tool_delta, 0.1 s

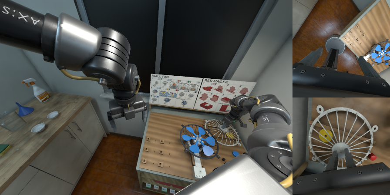R 642 688 470, 0 100 0, -94 0 -33, 22. L -67 333 245, 0 100 0, 93 0 37, 110. Base. Head -22 39. Camera 1635, 0 63 78, 100 0 0

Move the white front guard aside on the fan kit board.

R501500506500500500500 L500500500 B500500500
